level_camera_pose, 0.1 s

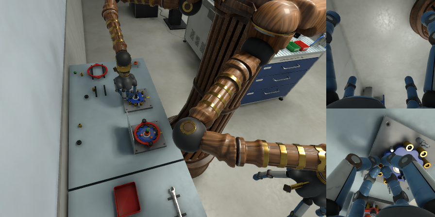R -154 854 799, 0 100 0, 100 0 -7, 9, tips 0 -14 178, 15 0 178, 0 14 179, -14 0 179. L 510 653 178, 0 100 0, -85 0 52, 195, tips 0 110 179, 110 0 179, 0 -110 179, -110 0 179. Base. Camera 1763, 7 77 64, 100 -9 0
R461713450500600500600500493009t500500500i500500500m500500500r500500500 L628663295500600500415500552195t500500500i500500500m500500500r500500500 B500500500

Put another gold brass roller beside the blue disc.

R461714450500600500600500499000t500512493i481502489m499482489r518499489 L627663295
